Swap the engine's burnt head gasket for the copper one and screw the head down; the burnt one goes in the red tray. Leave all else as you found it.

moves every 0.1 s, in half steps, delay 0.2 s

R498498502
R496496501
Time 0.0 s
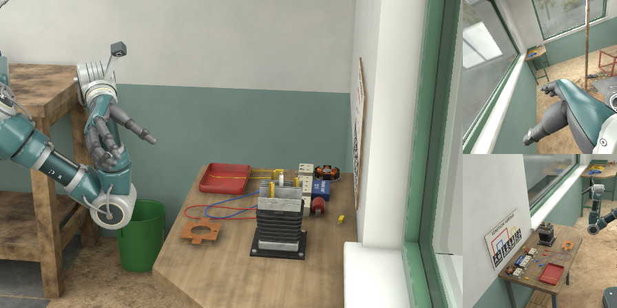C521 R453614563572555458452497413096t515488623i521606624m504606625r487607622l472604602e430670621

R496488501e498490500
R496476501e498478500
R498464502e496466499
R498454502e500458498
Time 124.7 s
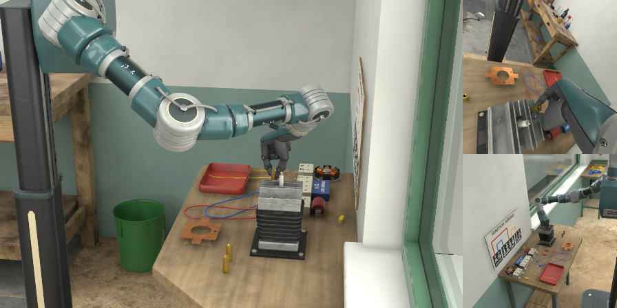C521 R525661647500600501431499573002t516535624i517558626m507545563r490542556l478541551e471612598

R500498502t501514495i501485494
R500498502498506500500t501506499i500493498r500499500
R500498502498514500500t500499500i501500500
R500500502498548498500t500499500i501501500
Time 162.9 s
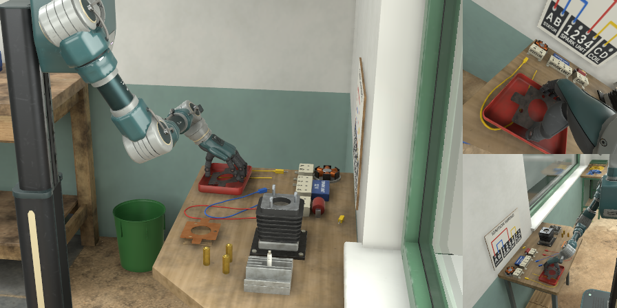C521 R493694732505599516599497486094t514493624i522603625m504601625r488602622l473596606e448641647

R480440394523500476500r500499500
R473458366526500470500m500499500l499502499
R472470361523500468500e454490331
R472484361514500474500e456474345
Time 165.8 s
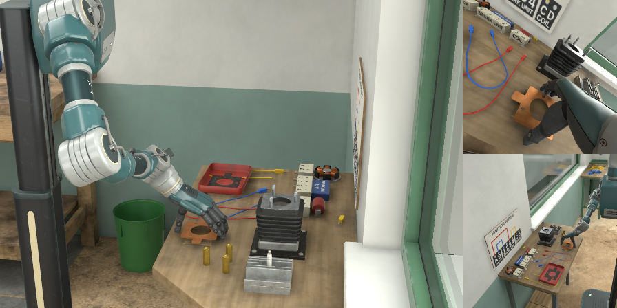C521 R478702648505599512599496487096t515488623i522606624m504606625r487606622l472603603e429622572

Rt500512501i500487500m500488500r500488500
Rt500499501i500501500m500488500r500488500l500493503
Rt500502501i500494501m500501500r500499500l500495502
R498500502500502500500t500509502i500491501m500503500r500499500
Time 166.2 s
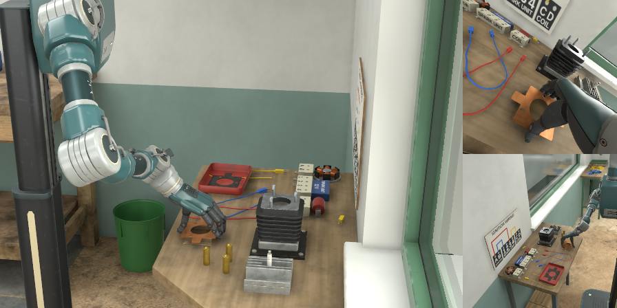C521 R479702648506599512599496487086t515493625i521596624m504593625r487594621l472595607e429622572

Rt500517503i500490501m500501500
Rt500517503i500492501r500498500
Rt500518502i500490501m500496500r500498500l500497501
R498498502t499516502
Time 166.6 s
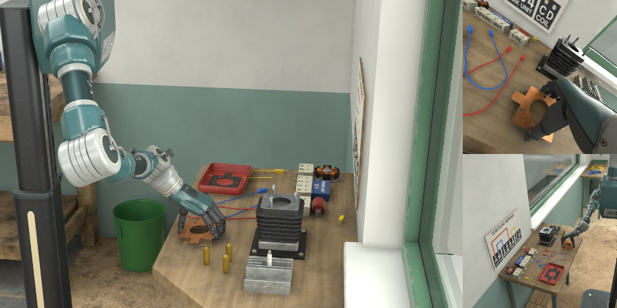C521 R479702648506599512599496486084t515494625i521595625m504593625r487593621l472593608e429623572

R498488502r500498500
R500470502r500497500
R504444501e509474482
R510420498t500516502i500489501m500498500l500497501e514464476
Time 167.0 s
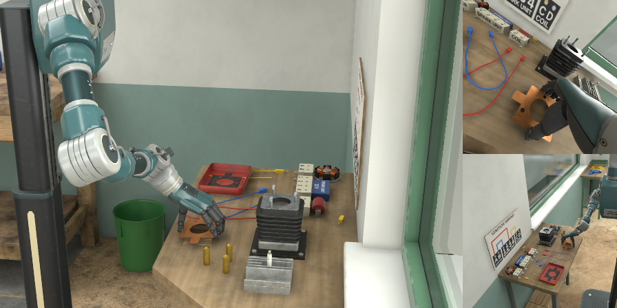C521 R479698648506599513599496486077t514499625i521591625m504591625r487592621l472591609e429622571

R530400495t501510500i500493500m500497500r500497500e522456472
R549388492t501506499i500495500m500497500e530450471
R553406492500498502500t500487498i500503500m500497500r500497500
R532452495t500490498m500497500
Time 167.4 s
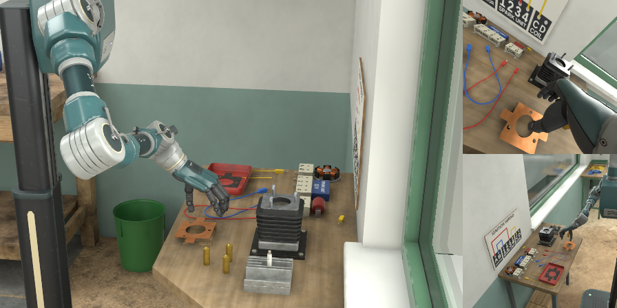C521 R485680647506599513599496486056t515514626i521581626m504588625r487588621l472588609e434614567

Rt500494498
Rt500500499
R496498503i500504500m500503500r500503500l500501500
R494496503500500498500t500494500i500509499m500509500r500509500l500508497
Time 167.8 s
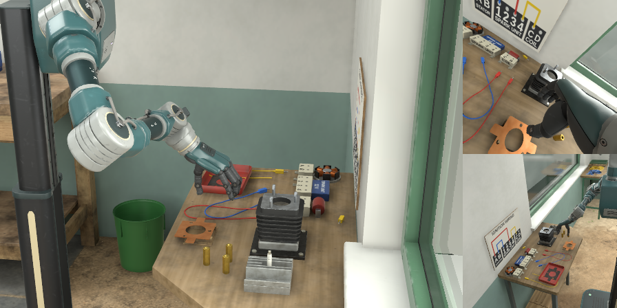C521 R489674646505599513599497487066t515505624i521585626m504586625r487587621l472588609e436611566

R487494506501500496500t500489500i500514499m500514500r500513500l500512495
R473506510501502492500t500485499i500513500m500516500r500515500
R459528512502502488500i500509500m500512500r500509500l500508496
R454552515502502488500t500494499i500506499r500506500l499506497
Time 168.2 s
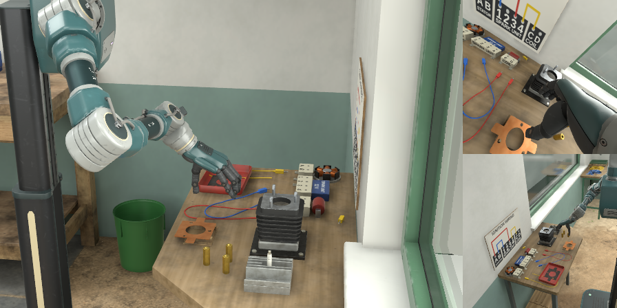C521 R487674647508599513599494486092t515493624i521600625m504600626r487600622l473598605e434612566

R454568515501504492500r500503500
R462572516498504500500e485534521
R472570512497502509500
R481560509498502510500
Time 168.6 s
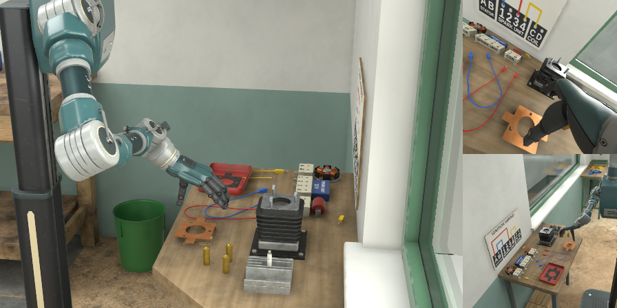C521 R478686650513598514598489484096t515487623i521606624m504606625r487607622l472604602e429619569

R489546506497502509500
R494532503
R498526502500500502500
R498526502
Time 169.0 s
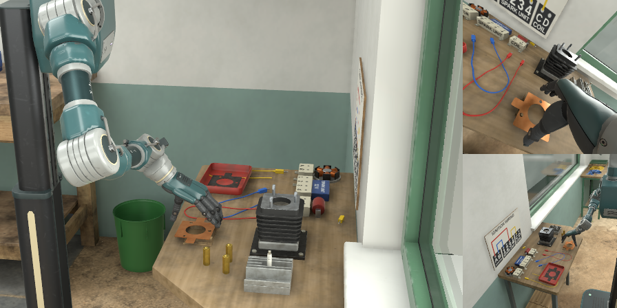C521 R476696651508599512598494483096t515487623i521606624m504606625r487607622l472604602e428623573

R498526502
R498520500
hold
hold
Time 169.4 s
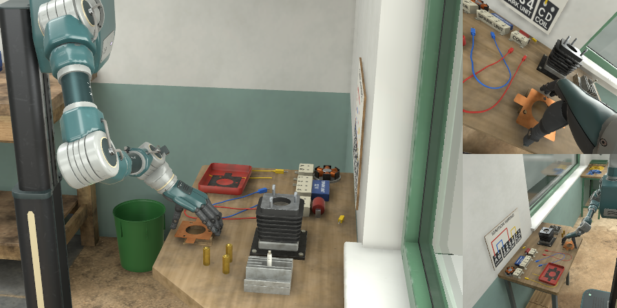C521 R475702651507599512598495483096t515487623i521606624m504606625r487607622l472604602e428625574

Rt500503501i500499500r500499500
R499502504498498500500t500508502i500494501m500494500r500494500l500496502
R501504504t500513501i500489501m500488500r500488500l501491504
Rt500513501i500486501m500488500r500488500
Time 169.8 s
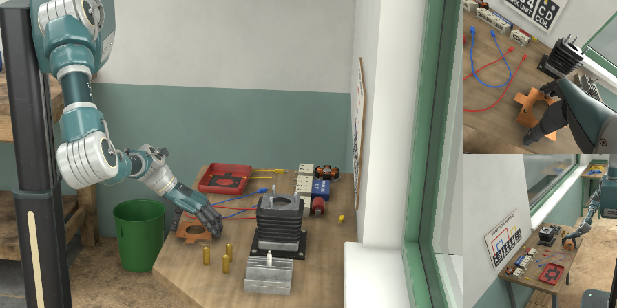C521 R475702651507599512599495484096t515491624i521603625m504605625r487605622l472603603e428625574

R498500502t500503500i500497500m500488500r500488500l500496502
Rm500498500r501500500l500496502
R496502503500502500500t500510501i500496501m500501500r501500500
Rt500517502i500492501m500499500
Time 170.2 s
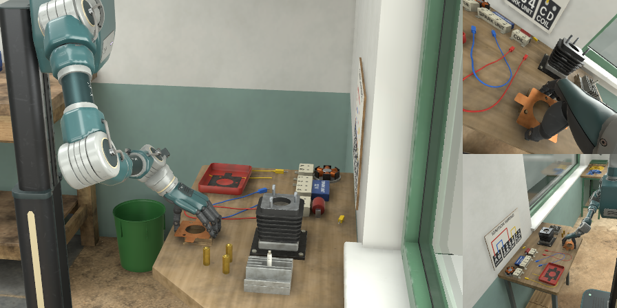C521 R476702651507599512599495484087t515495624i521597625m504595625r487594622l472595607e428625574

Rt500520501i500490501m500497500r500498500
Rt500518501m500496500
R498500500i499489501m500495500
R498492500r500496501e507492493
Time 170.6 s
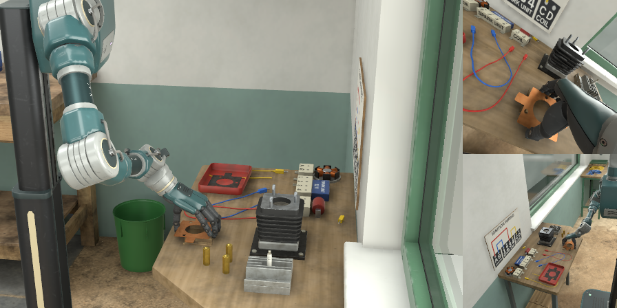C521 R476702651507599512598495483084t515498624i521597625m504597625r488597621l473593608e428625575

R498480500
R498466502
R502454502i500488502r500497500
R512432500500498500500
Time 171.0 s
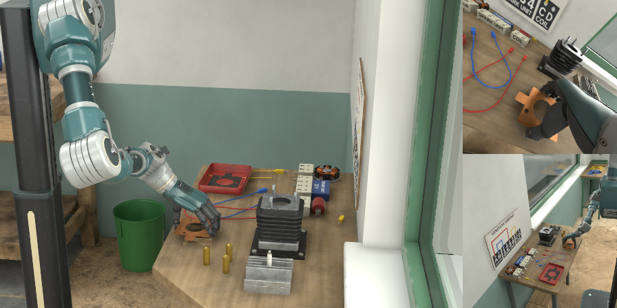C521 R475698651507599512598495483083t515499624i521597625m504595625r488596622l473593608e429624573

R522412497
R538404494e527458476
R551406492500498500500e535454478
R565414490e537454478
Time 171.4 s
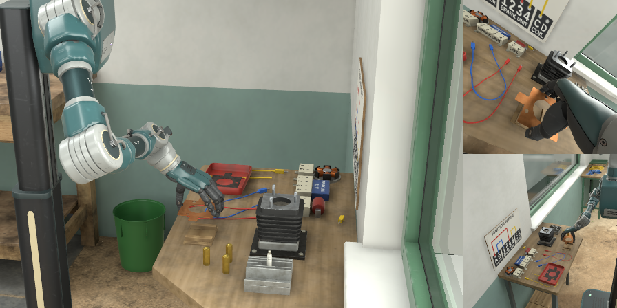C521 R481680650507599512599495484083t515499624i521597625m504595625r487596621l473593608e432618569

R573424489502498502500
R581434486
R587442485500498500500
R593452484
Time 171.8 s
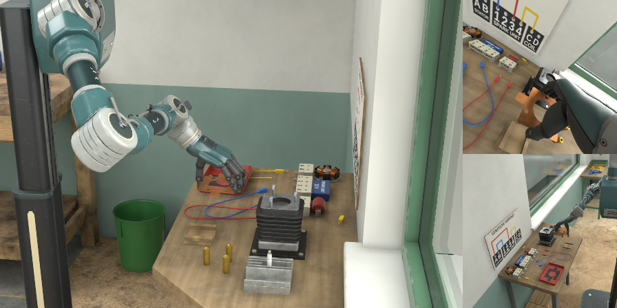C521 R495667647506599513599496485083t515499624i521597625m504595625r487596621l473593608e439610566

R597462483e537472502
R601480482502498500500e537476506
R599498483e534486513
R581524486
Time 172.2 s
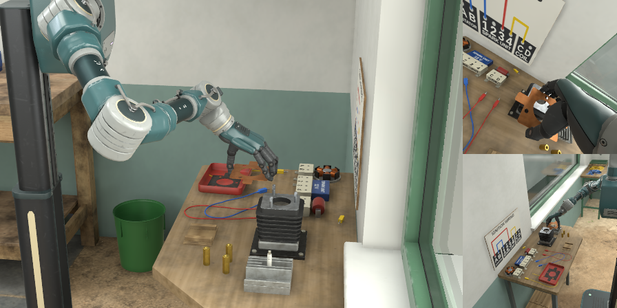C521 R516660643506599513599496486083t515499624i521597625m504595625r487596621l473593608e447604567

R555542489
R526544496
R506532501
R496518503
